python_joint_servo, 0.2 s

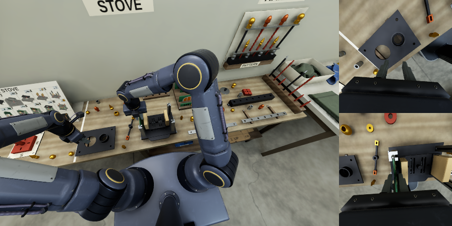R joints -39 49 5 90 -22 57 58, 401 95 176, 0 0 -100, 0 -100 0, 17. L joints 41 16 10 114 -29 43 -56, 342 410 140, 0 -1 -100, -71 -71 1, 38. Torso joints 477. Base. Camera 40 -12 756, 52 -11 -85, -20 -98 0
right.servo_j([-0.679, 0.856, 0.089, 1.579, -0.392, 0.989, 1.007])
right.gripper.move(0.017)
left.servo_j([0.716, 0.278, 0.179, 1.993, -0.508, 0.755, -0.982])
left.gripper.move(0.038)
torso.move(0.477)
base.move(0.000, 0.000, 0.000)

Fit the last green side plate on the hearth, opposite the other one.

right.servo_j([-0.648, 0.809, 0.107, 1.568, -0.389, 1.037, 0.931])
right.gripper.move(0.026)
left.servo_j([0.715, 0.278, 0.179, 1.993, -0.508, 0.755, -0.981])
